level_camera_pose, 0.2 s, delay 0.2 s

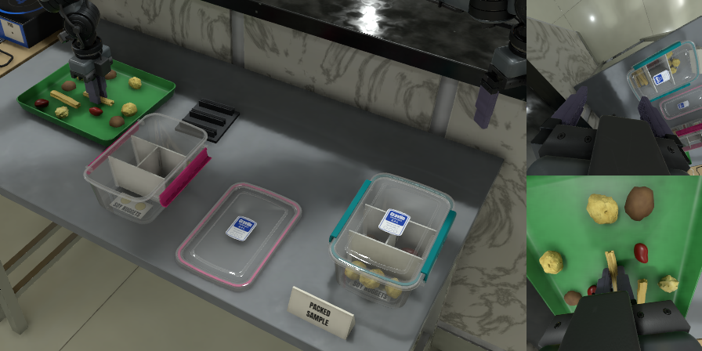R -397 959 1302, 1 100 0, -49 1 -87, 13. L 417 678 879, 0 100 0, -94 0 -34, 94. Base. Camera 1778, 0 69 73, 100 -1 0
R401740575501600500451501413013 L604669470500600500406500466094 B500500500

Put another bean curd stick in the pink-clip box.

R401728575501600500451501413012 L604670470
